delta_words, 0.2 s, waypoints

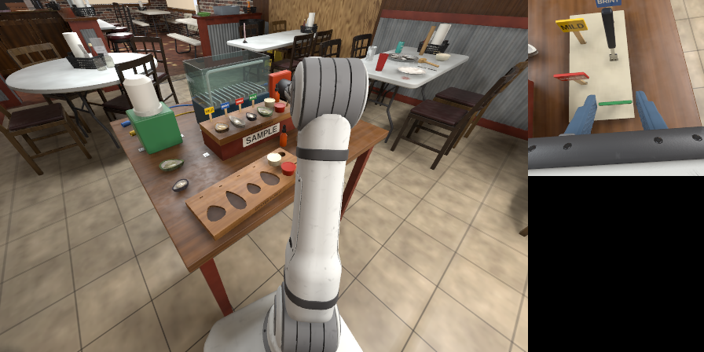R 210 422 722, 45 82 34, 60 0 -80, 52. Base. Camera 498, 0 68 74, 100 0 0

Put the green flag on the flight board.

R up 1 near 1 tipaway 0 close 15
